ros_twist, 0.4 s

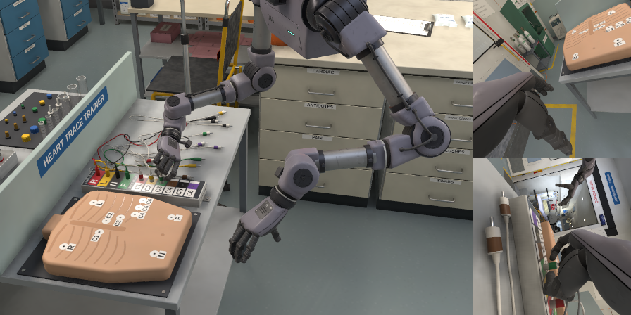R 443 -93 49, 66 32 -68, -9 93 35, 10, tips 15 28 108, 22 65 110, 5 43 74, -11 39 69, -27 38 59. L 328 382 140, 0 0 -100, -100 0 0, 96, tips 15 12 123, 26 -105 124, 5 -106 125, -16 -106 122, -40 -102 103. Base. Camera 736 1254 1044, -32 -77 -56, -92 39 -1

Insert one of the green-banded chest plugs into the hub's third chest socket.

right_twist: {linear: {x: -0.045, y: -0.016, z: 0.046}, angular: {x: -0.32, y: 0.03, z: 0.00}}
right_gripper: {position: 0.011}
right_thumb: {thumb_x: 0.000, thumb_y: 0.000, thumb_z: 0.000}
right_index: {index_x: 0.000, index_y: 0.003, index_z: 0.001}
right_middle: {middle_x: 0.000, middle_y: 0.000, middle_z: 0.000}
right_ring: {ring_x: 0.001, ring_y: 0.002, ring_z: -0.008}
right_little: {little_x: 0.000, little_y: 0.000, little_z: 0.000}
left_twist: {linear: {x: 0.000, y: 0.000, z: 0.000}, angular: {x: 0.00, y: 0.00, z: 0.00}}
left_gripper: {position: 0.096}
left_thumb: {thumb_x: 0.000, thumb_y: 0.000, thumb_z: 0.000}
left_index: {index_x: 0.000, index_y: 0.000, index_z: 0.000}
left_middle: {middle_x: 0.000, middle_y: 0.000, middle_z: 0.000}
left_ring: {ring_x: 0.000, ring_y: 0.000, ring_z: 0.000}
left_little: {little_x: 0.000, little_y: 0.000, little_z: 0.000}
cmd_vel: {linear: {x: 0.000, y: 0.000}, angular: {z: 0.000}}
